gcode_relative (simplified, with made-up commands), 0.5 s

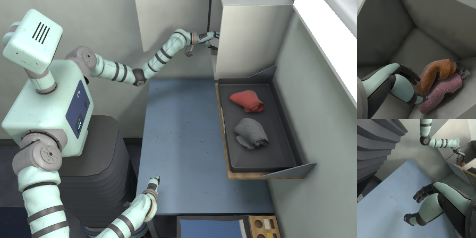R 340 -176 102, 4 20 -98, 18 96 21, 40, tips 13 13 104, 17 65 105, 4 66 105. L 647 420 401, 76 8 -65, -65 -5 -76, 32, tips 13 -17 105, 18 -62 106, 3 -62 105. Base. Camera 468 -588 1072, -2 63 -77, 100 1 -2

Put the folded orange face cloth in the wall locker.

T1 G91 G1 X0.0 Y0.0 Z0.0 A0.0 B0.0 C0.0 S40.0
T2 G91 G1 X13.7 Y1.3 Z-3.8 A0.0 B-0.5 C-0.1 S32.0
